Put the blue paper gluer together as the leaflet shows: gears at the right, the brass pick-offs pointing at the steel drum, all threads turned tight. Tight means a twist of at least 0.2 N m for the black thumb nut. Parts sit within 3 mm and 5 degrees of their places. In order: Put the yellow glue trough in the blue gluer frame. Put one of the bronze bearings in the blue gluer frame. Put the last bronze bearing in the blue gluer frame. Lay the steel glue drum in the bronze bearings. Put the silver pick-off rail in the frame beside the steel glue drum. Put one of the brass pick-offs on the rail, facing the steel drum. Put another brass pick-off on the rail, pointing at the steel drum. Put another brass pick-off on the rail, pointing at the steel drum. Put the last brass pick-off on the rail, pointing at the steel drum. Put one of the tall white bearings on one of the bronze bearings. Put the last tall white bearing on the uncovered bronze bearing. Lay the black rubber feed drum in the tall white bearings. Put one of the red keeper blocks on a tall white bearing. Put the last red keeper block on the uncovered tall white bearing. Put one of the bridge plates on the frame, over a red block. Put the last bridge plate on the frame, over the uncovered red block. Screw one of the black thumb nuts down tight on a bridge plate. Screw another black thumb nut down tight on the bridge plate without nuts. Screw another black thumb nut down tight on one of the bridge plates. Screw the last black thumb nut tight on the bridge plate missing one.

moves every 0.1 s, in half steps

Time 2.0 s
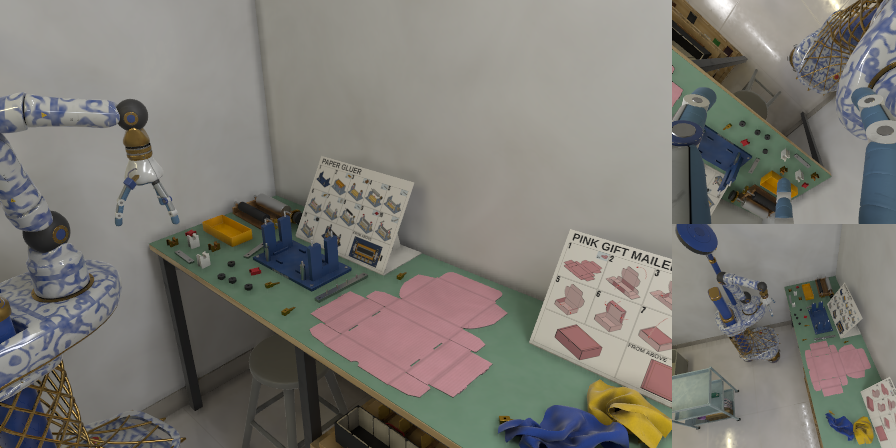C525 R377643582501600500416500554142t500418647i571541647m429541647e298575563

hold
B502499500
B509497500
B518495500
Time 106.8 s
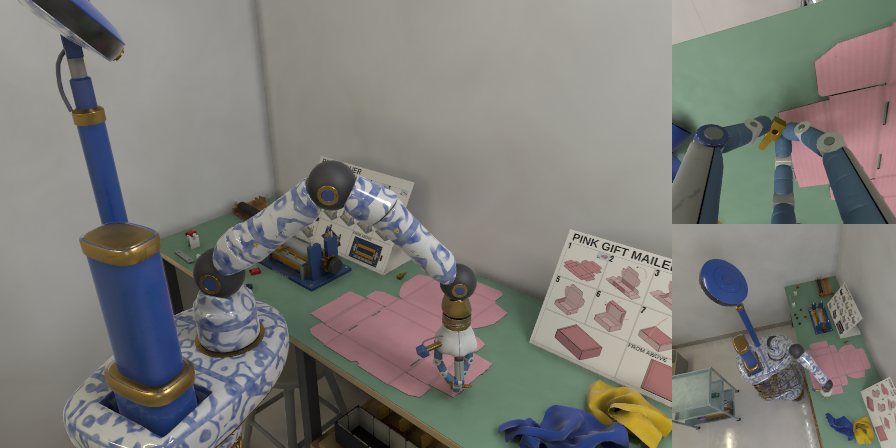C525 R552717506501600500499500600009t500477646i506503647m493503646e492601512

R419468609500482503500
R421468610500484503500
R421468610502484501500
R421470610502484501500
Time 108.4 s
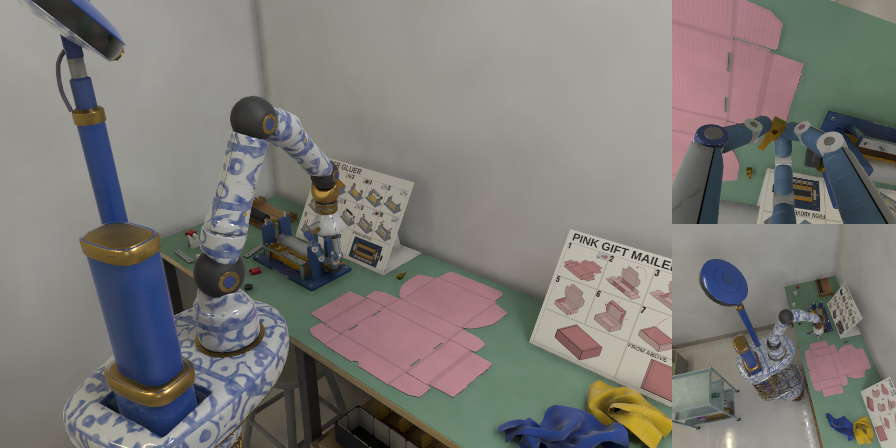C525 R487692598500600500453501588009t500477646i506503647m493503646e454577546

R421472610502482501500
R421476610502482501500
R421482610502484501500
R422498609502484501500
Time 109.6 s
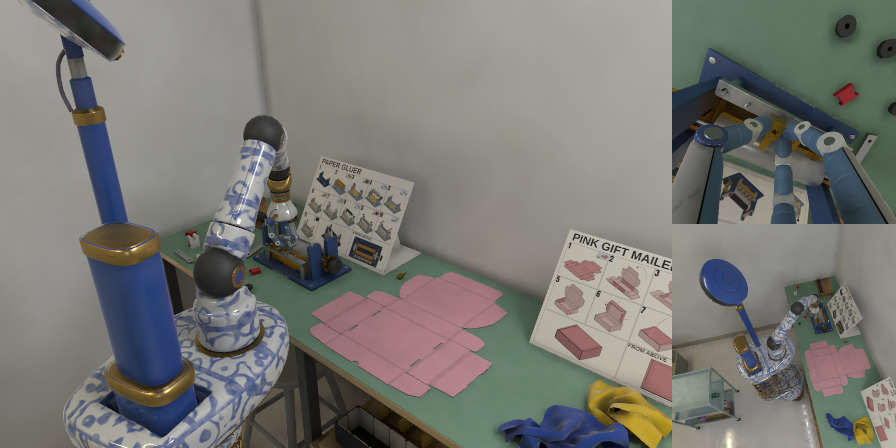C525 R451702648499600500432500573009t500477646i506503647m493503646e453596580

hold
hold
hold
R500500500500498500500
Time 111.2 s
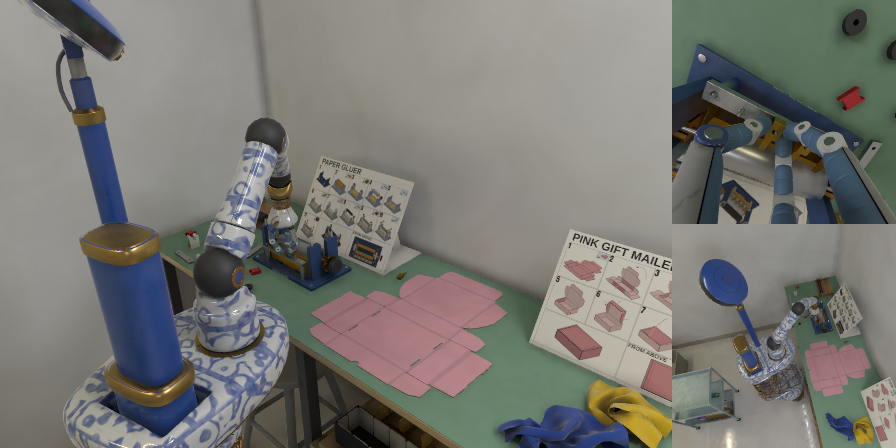C525 R451708648499600501430499572008t500477646i505503647m493503646e454598582

R500504500
R500500500
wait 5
Rt500498499i502501500m499502500
hold
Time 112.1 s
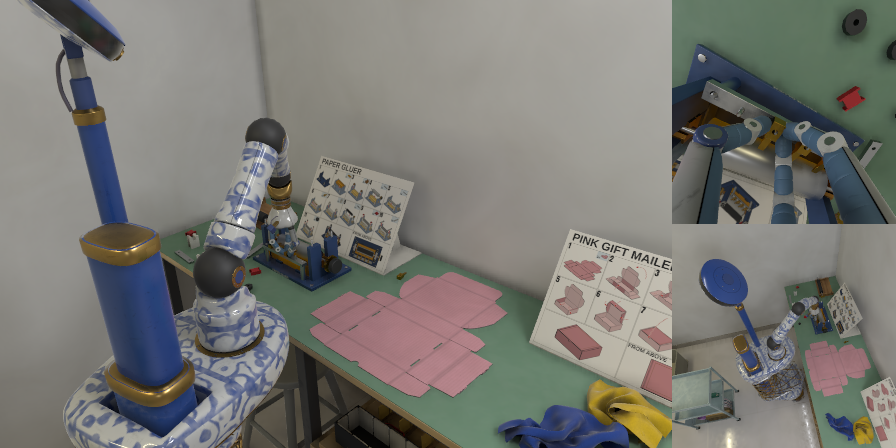C525 R451708648499600501430499572011t500476646i506504647m493504647e454598582

Rt500498499m499501500
Rt500497500i502501500m498501500
Rt500496501
Ri502501500
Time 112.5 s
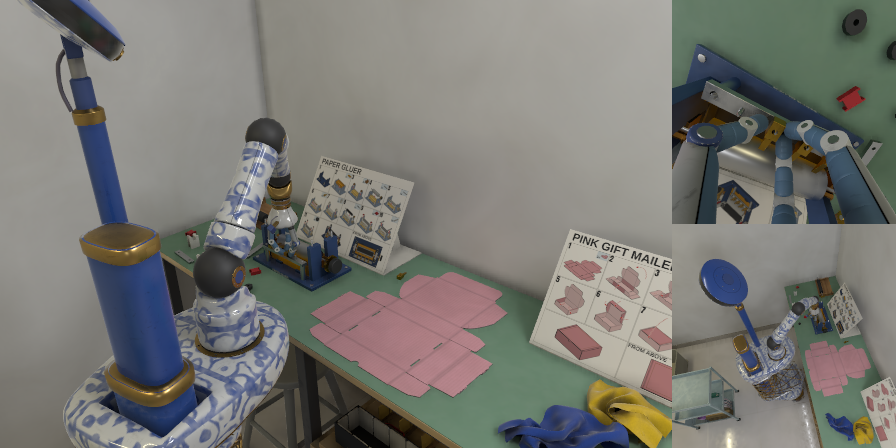C525 R451708648499600501430499572015t500473646i508505647m492505646e454599582

Ri502501500m498501500
hold
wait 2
R500490500t500500501
R500478500t500501500
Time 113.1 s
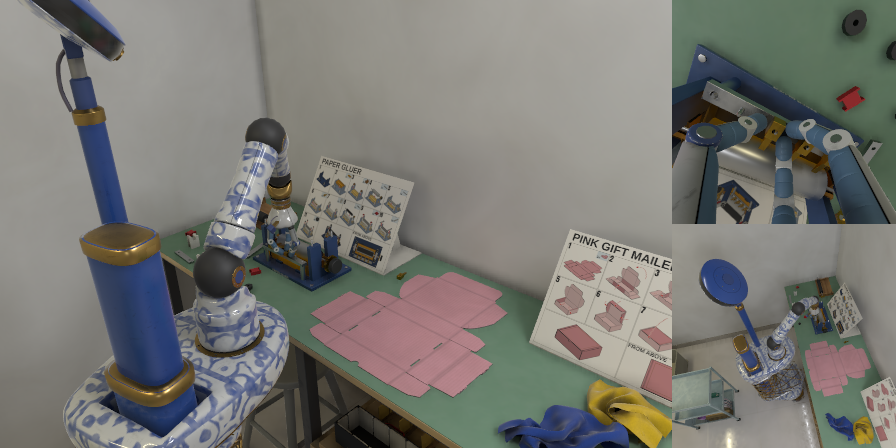C525 R451707648499600501430499572018t500471647i510506647m490506646e454598582

R500456500t500501500
R500436500
R501422498
R502418501
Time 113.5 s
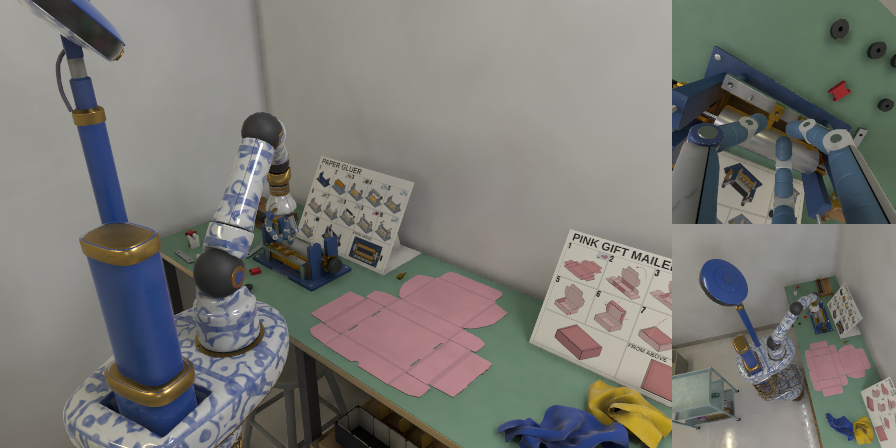C525 R451694648499600501430499572018t500472647i510506647m490506646e453593577

R499432502
R500454500
R500478500t500499500
hold
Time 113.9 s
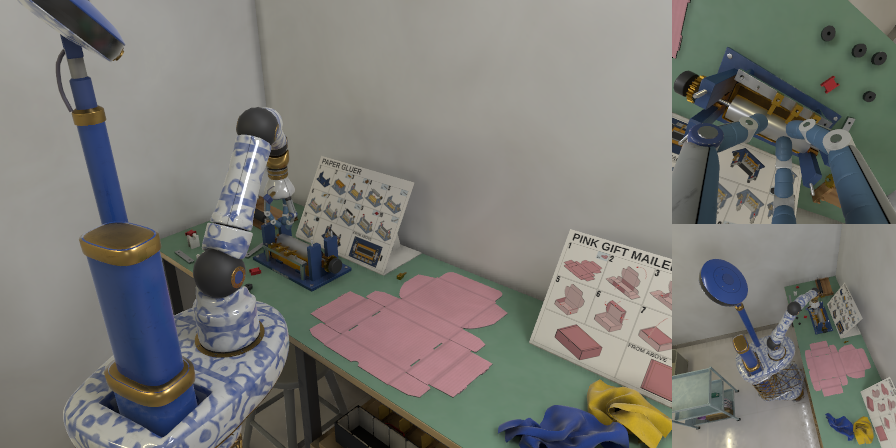C525 R451684648499600501430499572018t500472647i510506647m490506646e451590573

R500500500
hold
hold
B502506500
B506516500
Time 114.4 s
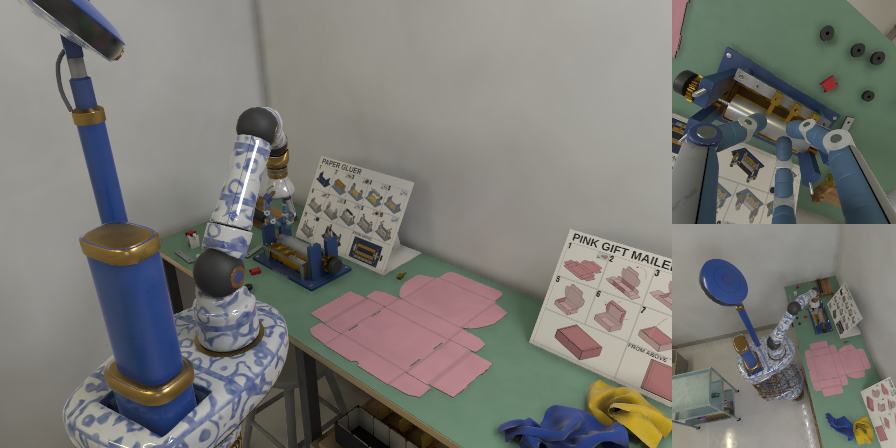C525 R450684649499600501430499572019t500471647i510506647m490506646e451590574

B511527500
B515537500
B518546500
R499500502 B521553500
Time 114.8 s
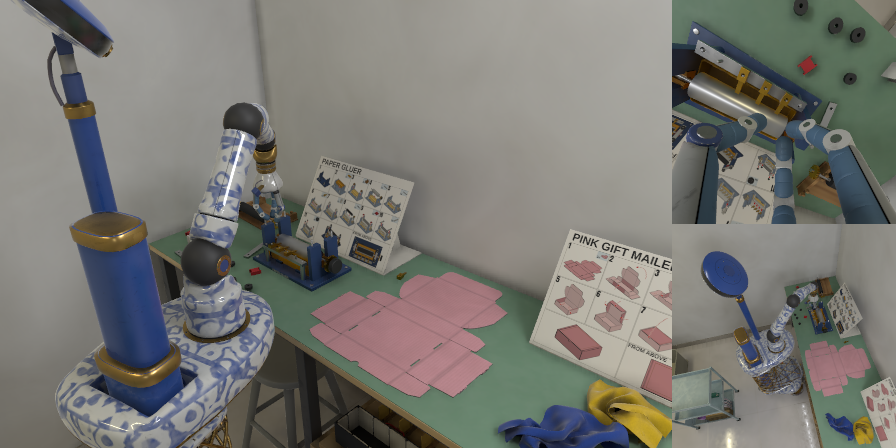C525 R439684665499600501430499572019t500471647i510506647m490506646e441590587

B523558500
B524560500
B525561500
B524559501
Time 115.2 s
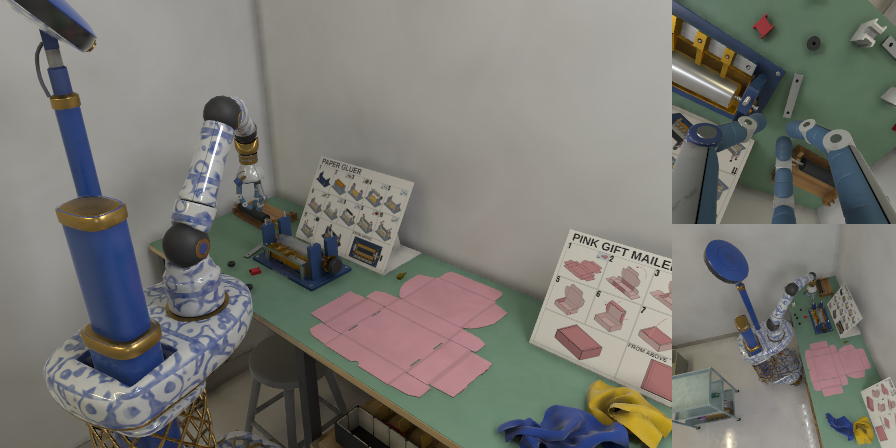C525 R422684687499600501430499572019t500471647i510506647m490506646e425590609

B522555501
B519547500
B516539500
B511530500
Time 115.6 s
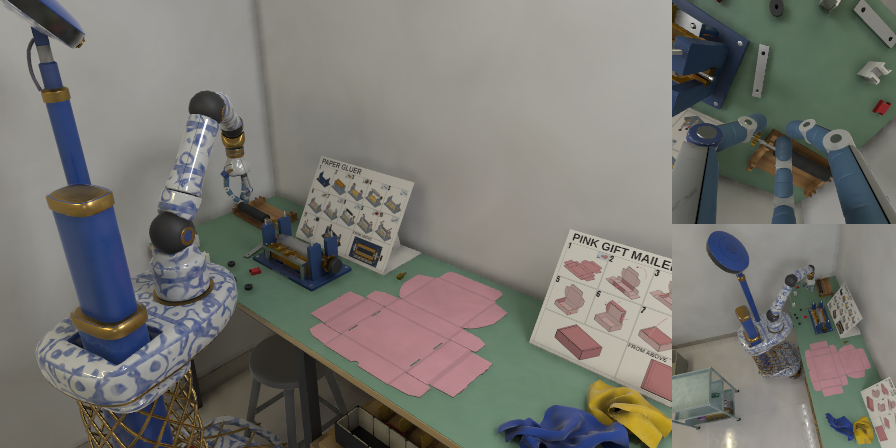C525 R410684704499600501430499572019t500471647i510506647m490506646e411590627

B507519500
hold
hold
hold
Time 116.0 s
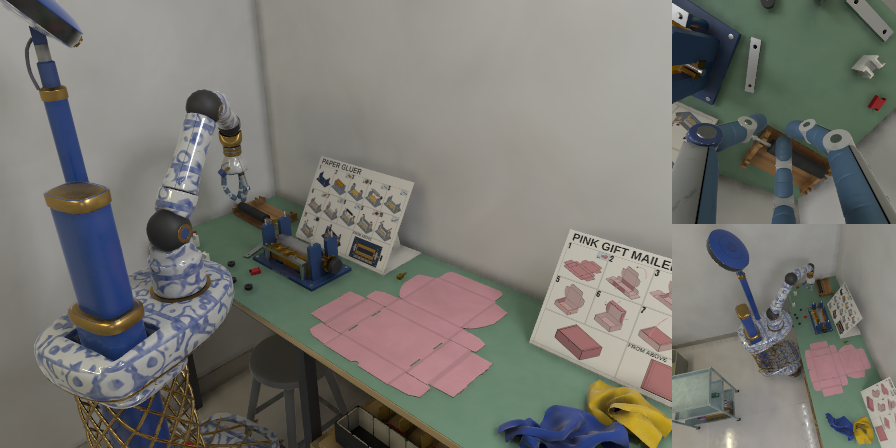C525 R408684706499600501430499572019t500471647i510506647m490506646e408590631

hold
hold
hold
R517500490
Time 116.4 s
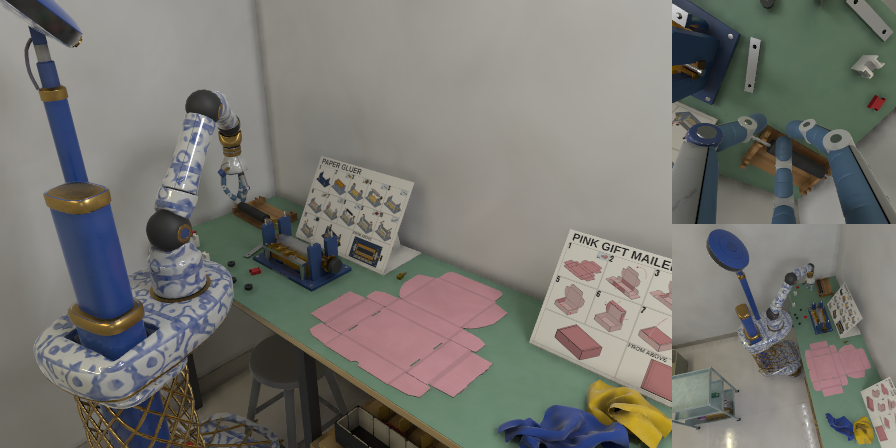C525 R408684706499600501430499572019t500471647i510506647m490506646e408590631

R541500478
R571500460502498501500
R596502448503498500500
R610504439503498500500
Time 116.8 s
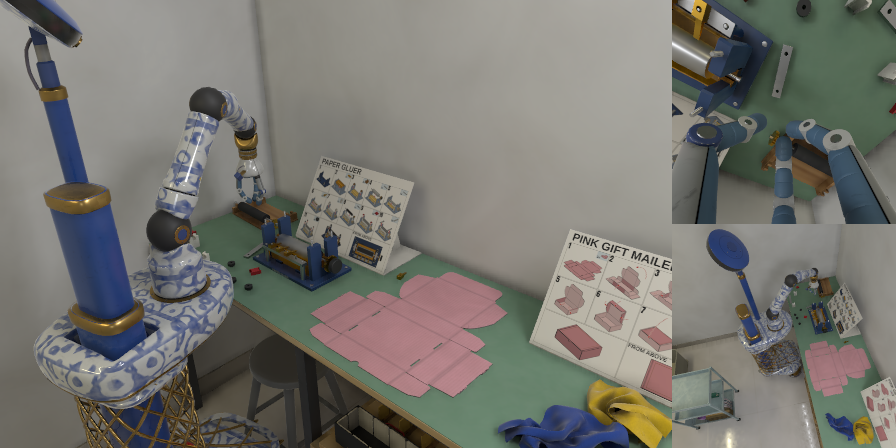C525 R425684697499600502429498571019t500471647i510506647m490506646e413587625

R617504436
R621504434501498498500
R621504434501498498500
R619504433503498500500
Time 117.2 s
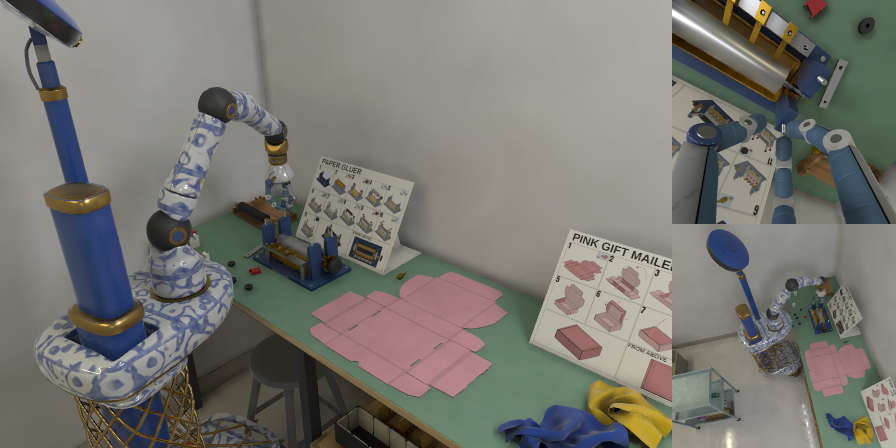C525 R451685683499600504428497570019t500471647i510506647m490506646e421586616

R619504433
R619506433501498498500
R618506435501498498500
R620506436
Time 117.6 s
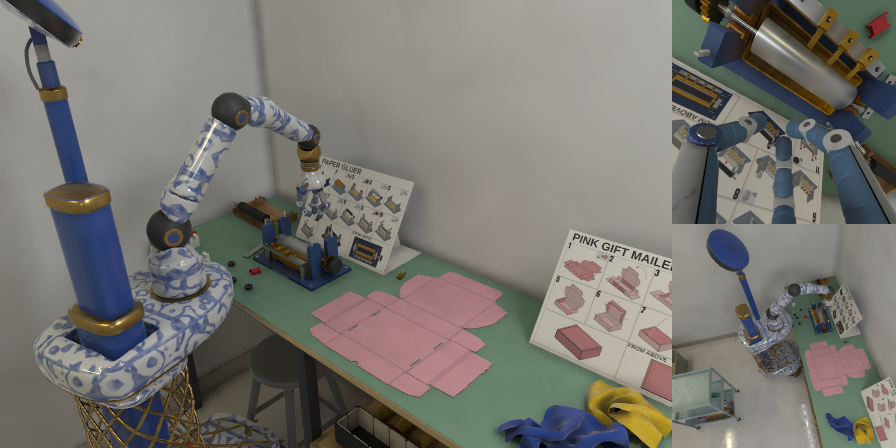C525 R476686668499600505427496569019t500471647i510506647m490506646e430588609

R621506434504498498500
R618508435
R619508433
R621510434502498497500
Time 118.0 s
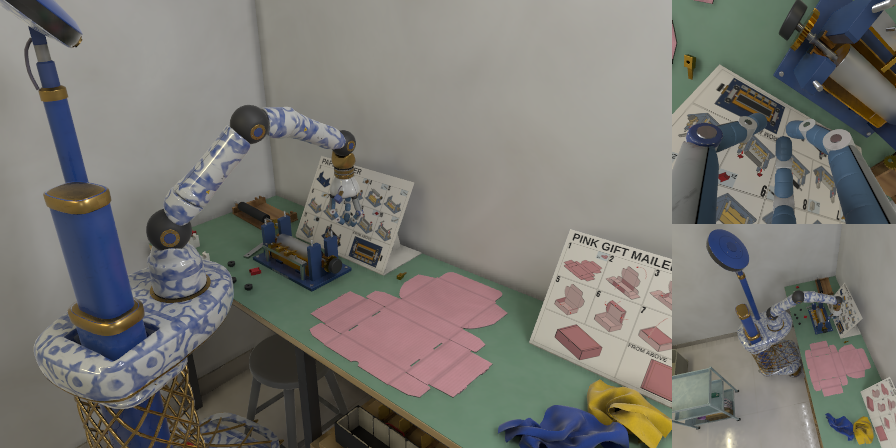C525 R502688654499600507427495568019t500471647i510506647m490506646e442595603

R620514436
R617518436504498498500
R613524438
R601538445
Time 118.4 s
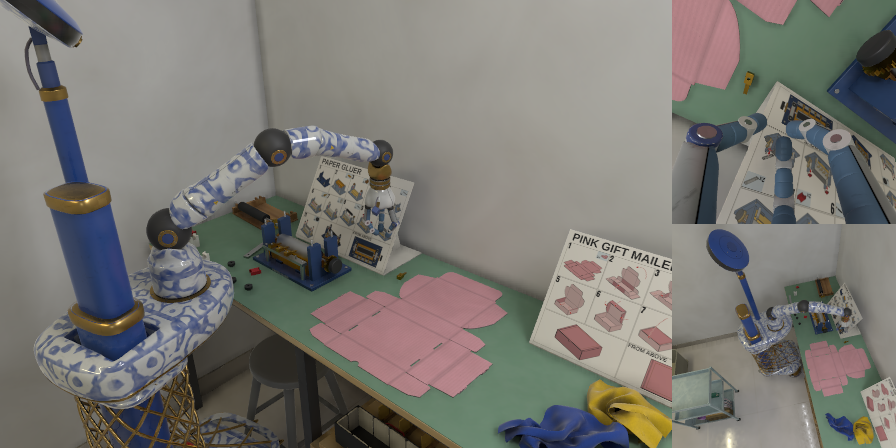C525 R527692640499600509426494566019t500471647i510506647m490506646e455610599

R582554458501500498500
R553570474
R527580487
R510578497
